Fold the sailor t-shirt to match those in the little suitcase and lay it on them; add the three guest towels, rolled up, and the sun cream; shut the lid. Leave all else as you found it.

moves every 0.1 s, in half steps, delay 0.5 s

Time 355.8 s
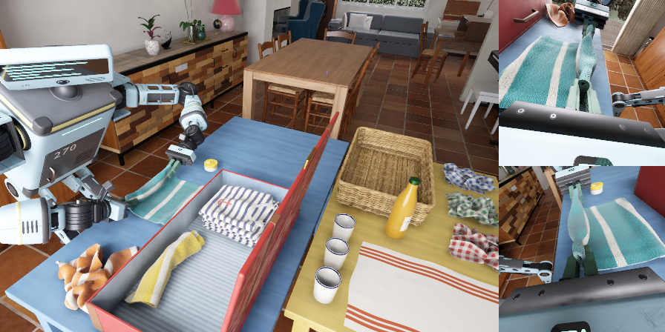C533 R411675459540541582590500456009e323632381 L430676499460541418410499543009e434635616

R506460495526512526500 L506462495504488536500
R505462496526510526500 L506460498504490536500
R506462498526510528500 L506460498506490538500e502484499
R508466497527512537500e504480499 L509466496512488543500e502480499
R511472495531514546500e508474501 L511472495518488551500
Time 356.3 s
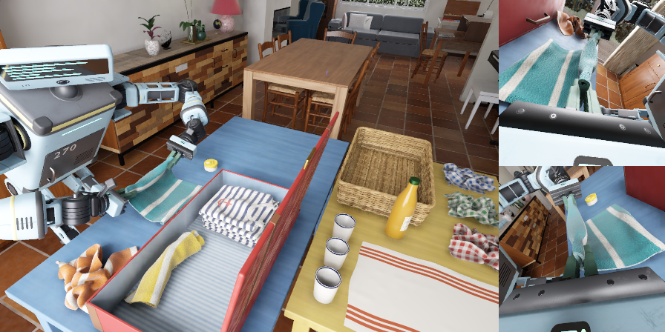C533 R412665458541533585581529449009e321629381 L432665499459534415410470532008e433632618

R512476493531514549500e506480501 L511476495522488553500
R512476493531512552500 L511476495523488555500
R511474495531512552500 L511476495523486555500
R511476495531512552500 L511476495521488556500
R512476493531512552500 L511476495521488556500
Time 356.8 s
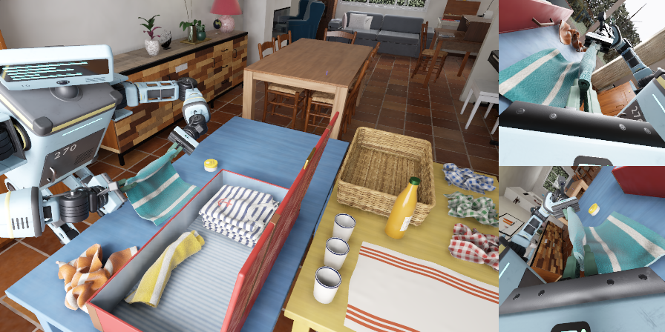C533 R414654458543523587563561452009e321627380 L434655498458524412424439520008e433629618

R512476493532510551500 L511476495523490555500
R510476493532510551500e507474502 L512474493523490555500
R510478493531510552500e507472502 L511478495521490556500
R506486495528510556500 L508488497525490558500e502476493
R503498498528510559500 L506500501530490558500
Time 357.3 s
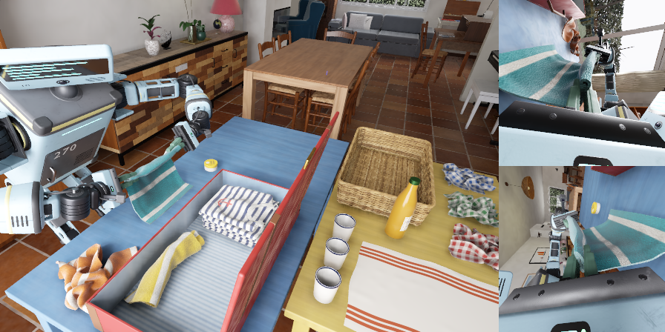C533 R417647456543518588521593470009e323622381 L437648496457519412464407498008e435625616

R502504499528510559500 L503504500531490556500
R500508497529510560500 L500506500530490558500
R500504497529510560500 L501504502530490558500
R500504497528510559500 L501504502530490558500
R500504497526510560500 L503504500531490559500
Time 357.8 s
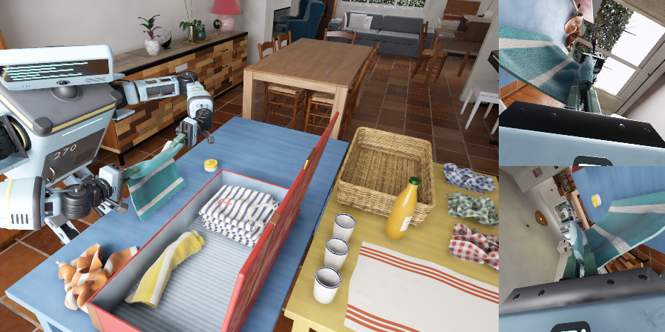C533 R420642455544514589472596499009e325616382 L440643495457514411517404477008e436620613

R500506497526510560500 L503506500532490558500e500474490
R502506499526510560500e504496502 L501506502531490556500
R500506497528510562500 L501504502530488558500
R500506497529512560500e500500500 L501504502531488559500e499490498
R500504497528512559500e500500500 L501504502532490558500e500496497
